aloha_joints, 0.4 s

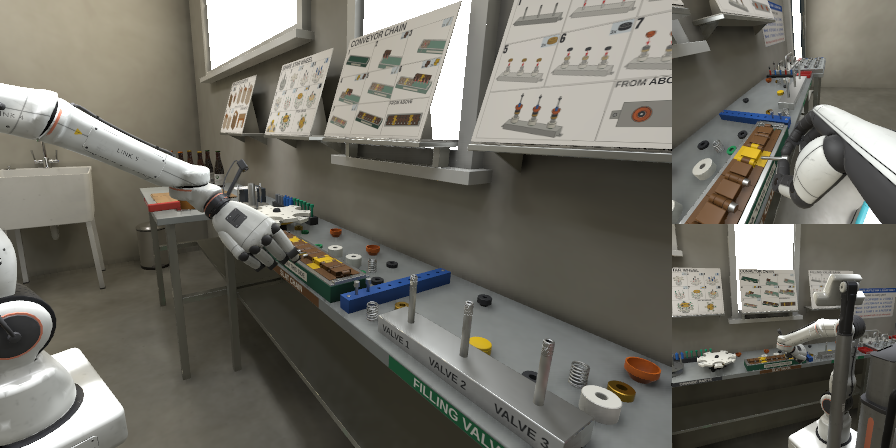R joints -5 -11 129 -81 67 140, 556 -149 68, 64 -17 -75, -26 -97 1, 0, tips 24 52 154, 26 80 156, 9 64 89, -14 61 79, -31 59 72. Torso joints 267. Base. Camera 22 -755 364, 73 64 -25, 66 -75 1
[-0.080, -0.184, 2.252, -1.414, 1.170, 2.444, 0.00, 0.024, 0.052, 0.154, 0.026, 0.080, 0.156, 0.009, 0.064, 0.089, -0.014, 0.061, 0.079, -0.031, 0.059, 0.072, 0.267, 0.000, 0.000, 0.000]

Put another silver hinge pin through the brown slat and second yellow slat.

[-0.137, -0.061, 2.226, -1.496, 1.257, 2.663, 0.00, 0.025, 0.060, 0.151, 0.027, 0.073, 0.153, 0.009, 0.064, 0.089, -0.014, 0.061, 0.079, -0.030, 0.059, 0.072, 0.267, 0.000, 0.000, 0.000]
